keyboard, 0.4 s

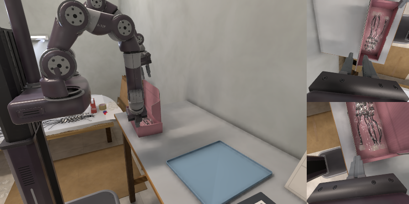R -101 424 832, -7 88 47, 96 -8 28, 0. L -53 217 1088, 18 98 5, -93 18 -32, 30. Base. Camera 503, -1 34 94, 100 3 0

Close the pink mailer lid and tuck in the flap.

L> d4 f48 w6 k1 q1 j3 x10
